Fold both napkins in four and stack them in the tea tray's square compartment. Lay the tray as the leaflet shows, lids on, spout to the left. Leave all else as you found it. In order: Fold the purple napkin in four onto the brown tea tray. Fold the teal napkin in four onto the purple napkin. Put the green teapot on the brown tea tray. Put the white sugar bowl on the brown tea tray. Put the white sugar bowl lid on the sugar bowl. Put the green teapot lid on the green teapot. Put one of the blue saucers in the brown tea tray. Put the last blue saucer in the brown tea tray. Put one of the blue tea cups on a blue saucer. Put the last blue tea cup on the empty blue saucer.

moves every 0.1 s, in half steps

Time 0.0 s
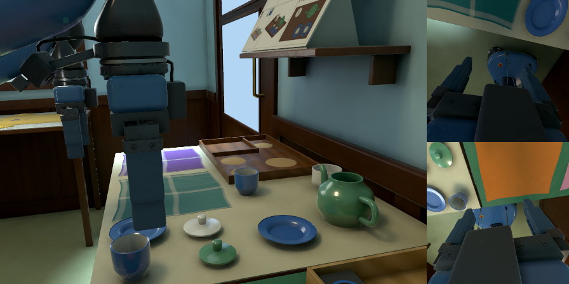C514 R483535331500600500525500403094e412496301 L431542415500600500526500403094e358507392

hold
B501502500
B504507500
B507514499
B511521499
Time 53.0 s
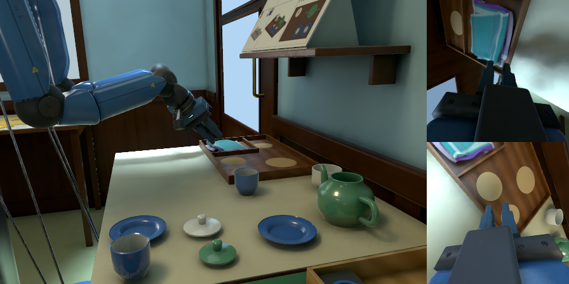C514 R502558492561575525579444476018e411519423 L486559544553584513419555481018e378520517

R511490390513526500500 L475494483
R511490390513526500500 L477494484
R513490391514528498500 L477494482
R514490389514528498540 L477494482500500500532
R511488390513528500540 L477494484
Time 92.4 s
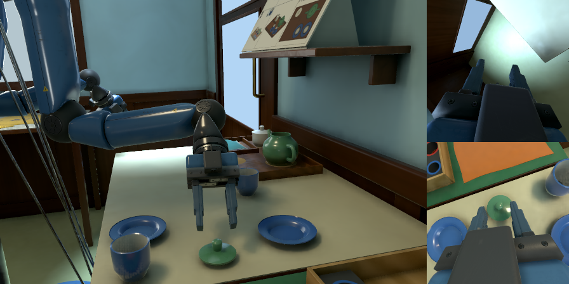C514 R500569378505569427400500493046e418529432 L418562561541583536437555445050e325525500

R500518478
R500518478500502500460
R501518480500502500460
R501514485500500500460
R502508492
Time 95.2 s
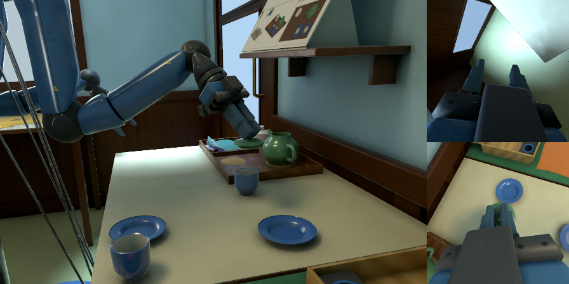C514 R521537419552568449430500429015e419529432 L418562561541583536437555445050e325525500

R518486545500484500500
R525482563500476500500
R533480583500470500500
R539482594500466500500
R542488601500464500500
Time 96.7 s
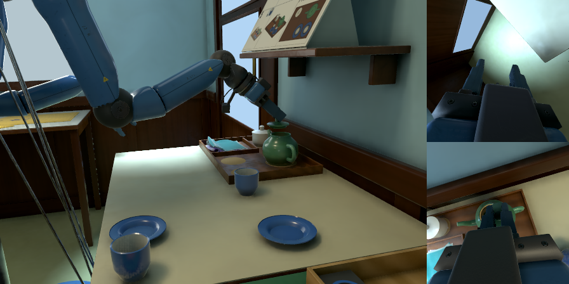C514 R550543494572568510514500401015e442525446 L418562561541583536437555445050e325525500

R518526546502480501500
R511522528500486500500
R506516514501490498500
R504510506
R500504500
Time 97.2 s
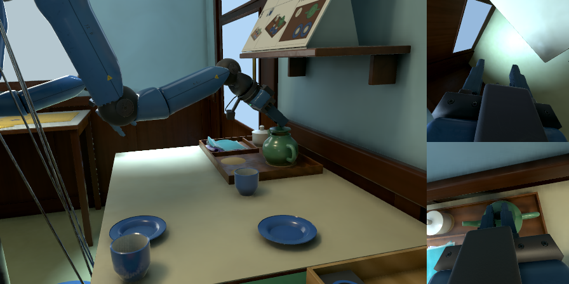C514 R553548499571568517524500403015e444524448 L418562561541583536437555445050e325525500

hold
hold
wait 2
R502502501
R504504502
R504508502
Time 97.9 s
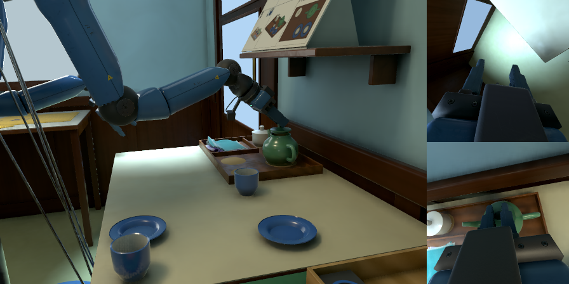C514 R553549500571568517524500403015e444524448 L418562561541583536437555445050e325525500

R502510501
R500510500
R498510499
R498508499
R500506500
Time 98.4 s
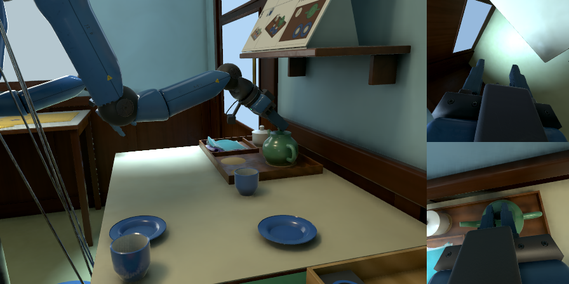C514 R553552500571568517524500403015e444524448 L418562561541583536437555445050e325525500

R500504500
hold
hold
R500502500500500500517
hold
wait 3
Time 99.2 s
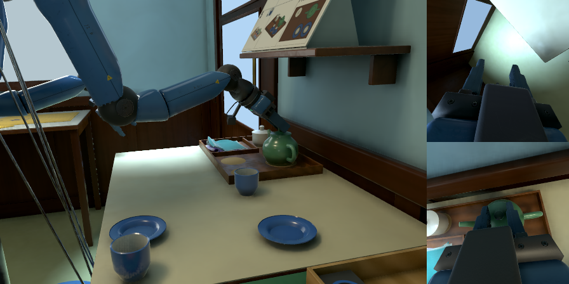C514 R553552500571568517524500403032e444524448 L418562561541583536437555445050e325525500

hold
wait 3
R488488497
R477478493
R473476491502500501500
R476480486504504502500
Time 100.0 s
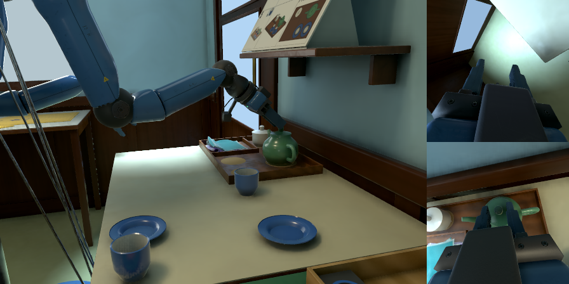C514 R549549499571568518524501403032e441525446 L418562561541583536437555445050e325525500

R474482472509508504500
R467482453513514506486
R458482431517520511500
R452482415521522512500
R454484407523524511500
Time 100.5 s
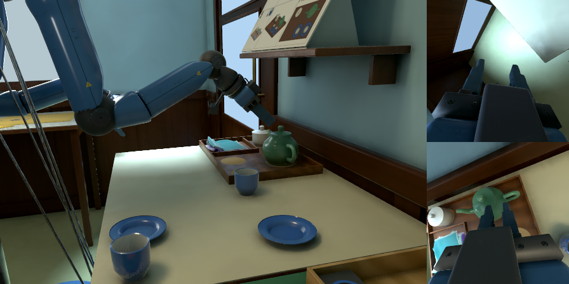C514 R539543483568571517509515402018e432528439 L418562561541583536437555445050e325525500

R458488404523526511500
R460490403523526511500
R464492400524526510500
R467496399524526510500
R469500398524526510500
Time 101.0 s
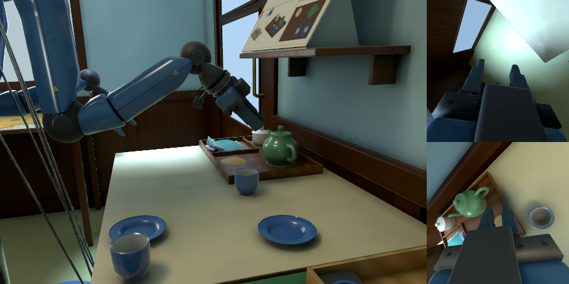C514 R528541456565573518483537409018e418529432 L418562561541583536437555445050e325525500

R473504396524526510500
R476506395524528510500
R477510396522528509500
R479516396523526507500
R478522398523526507500
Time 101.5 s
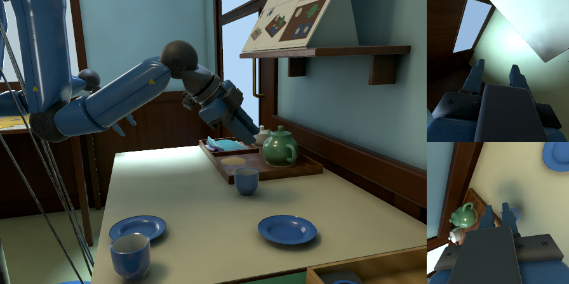C514 R521543428564574520459555427018e411529433 L418562561541583536437555445050e325525500

R480528399522528506500
R479536401522528504500
R479542405523528502500
R480550408521528502500
R483558416521528502500
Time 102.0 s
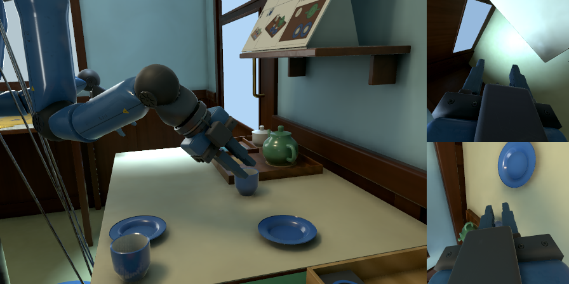C514 R516553401566572519441567454018e413529435 L418562561541583536437555445050e325525500

R488564428521528502500
R496566440520526501500
R501554461515520501500
R508538479511514501500
R512528493508510502500
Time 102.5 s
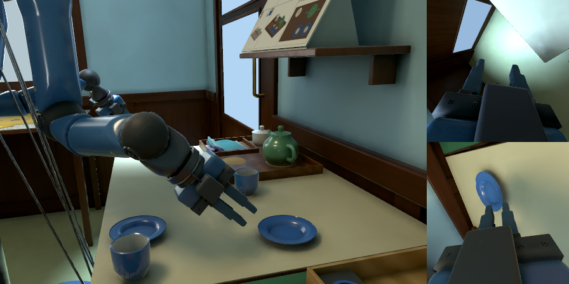C514 R515569388570569518434572479018e417529433 L418562561541583536437555445050e325525500

R514522498505508503500
R509512500
hold
hold
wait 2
R508508502
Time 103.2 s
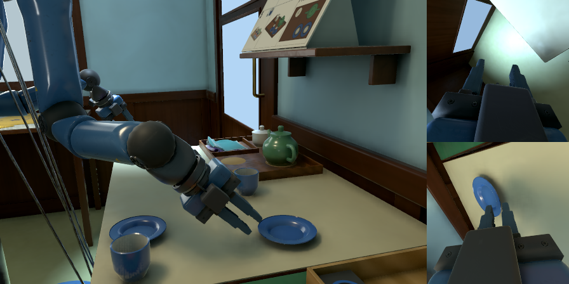C514 R517572387570570517432572483018e417529432 L418562561541583536437555445050e325525500

R516514503
R518518504
R518518504500500500482
R516516503
R513512504
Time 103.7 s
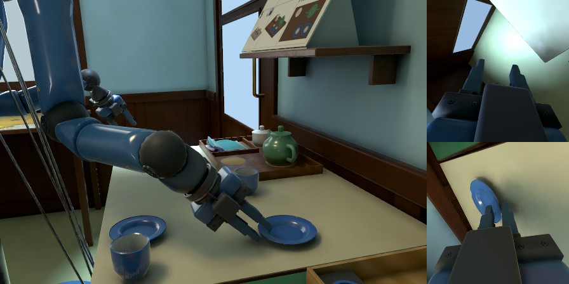C514 R522576388570570517432572483018e420529430 L418562561541583536437555445050e325525500

R508506502
hold
hold
hold
hold
hold
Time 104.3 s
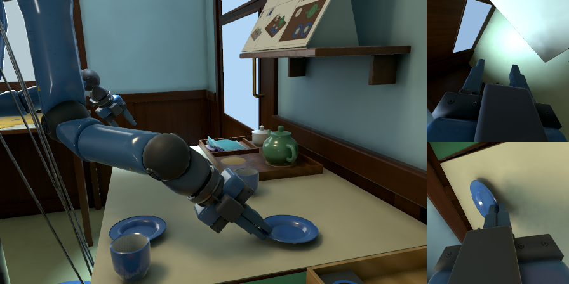C514 R523577389570569517433573483006e420529430 L418562561541583536437555445050e325525500

hold
R498488499
R497472501
R497468501501500503500
R498466504501498503500
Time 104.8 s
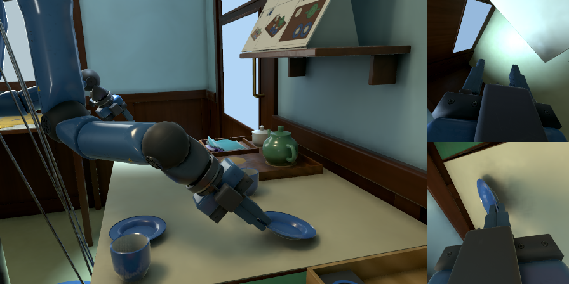C514 R522571389570570517432572483004e420529430 L418562561541583536437555445050e325526500

R501460512500494500500
R499456526500488500500
R495452551501480498500
R495448569501474498500
R495458564500476500500
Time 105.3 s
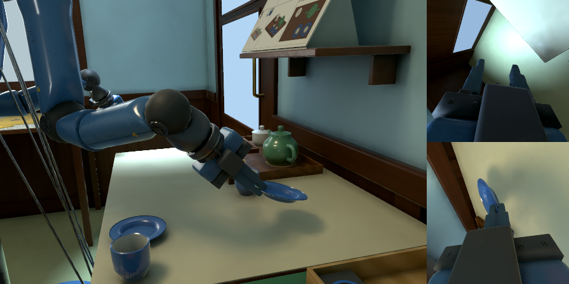C514 R522559401566570528436572472004e419529431 L418562561541583536437555445050e325525500

R496472554500482500500
R496482545501486498500
R496486545501486498500
R495490566502482501500
R493494592502476501500
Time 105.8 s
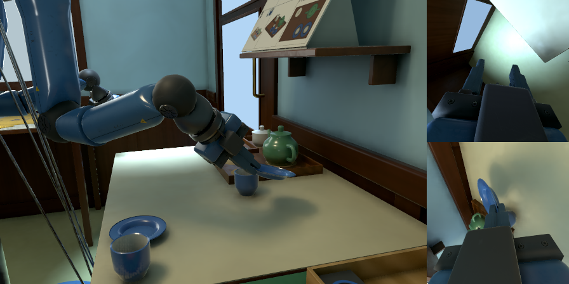C514 R520555417560570538441572463004e417529432 L418562561541583536437555445050e325525500

R491502607501470498500
R488508612501468498500
R488510612500468500500
R488512612500466500500
R488514612503466499500
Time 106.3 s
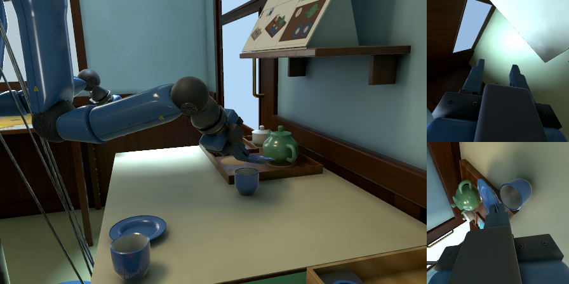C514 R517558448546570554455571446004e413529433 L418562561541583536437555445050e325525500

R488514612503466499500
R488516612502466501500
R488518612500466500500
R487518609501466498500
R486520607503466499500
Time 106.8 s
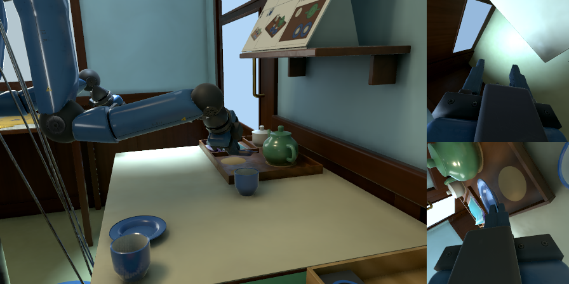C514 R513563478527570566474572435004e418529432 L418562561541583536437555445050e325525500

R489520595502470501500
R491520578500476500500
R493518555500484500500
R497518534502490501500
R498518517503494499500
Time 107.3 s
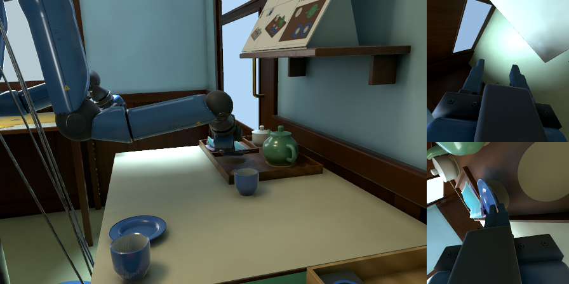C514 R511568495514570570486572432004e425529433 L418562561541583536437555445050e325525500

R499520506
R500522500
R501522498500500500500
R501522498
R500524500
